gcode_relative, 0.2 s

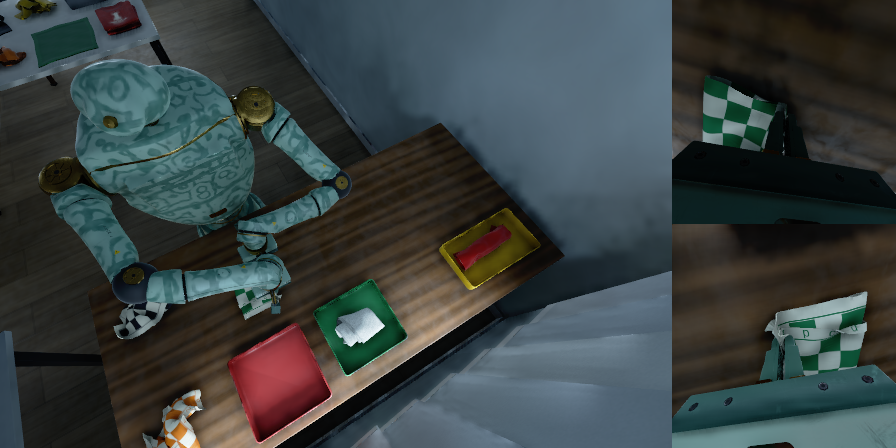R 472 46 26, -4 -11 -99, -1 -99 11, 5. L 366 55 27, 5 -12 -99, -1 99 -12, 5. Base. Camera 763 118 1005, -37 21 -91, 50 87 0

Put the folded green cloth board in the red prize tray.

T1 G91 G1 X0.0 Y-3.1 Z13.7 A1.8 B0.2 C0.0 S4.6
T2 G91 G1 X-0.2 Y-2.5 Z12.9 A1.5 B0.2 C-0.1 S0.0
